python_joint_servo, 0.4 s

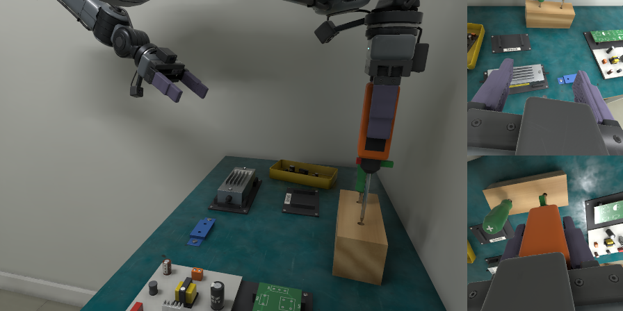R joints -32 12 -6 132 41 -100 20, 236 -295 232, 0 0 -100, -76 -65 0, 46. L joints -58 47 -22 128 -13 1 -5, 108 91 247, 38 -78 -50, -90 -44 1, 80. Torso joints 672. Base. Camera -185 -580 326, 50 81 -30, 86 -52 2
right.servo_j([-0.562, 0.212, -0.100, 2.298, 0.714, -1.754, 0.357])
right.gripper.move(0.046)
left.servo_j([-1.012, 0.821, -0.390, 2.233, -0.220, 0.011, -0.081])
left.gripper.move(0.080)
torso.move(0.672)
base.move(0.000, 0.000, 0.000)

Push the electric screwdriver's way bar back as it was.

right.servo_j([-0.560, 0.166, -0.089, 2.249, 0.723, -1.702, 0.312])
right.gripper.move(0.036)
left.servo_j([-1.011, 0.821, -0.391, 2.232, -0.221, 0.011, -0.081])
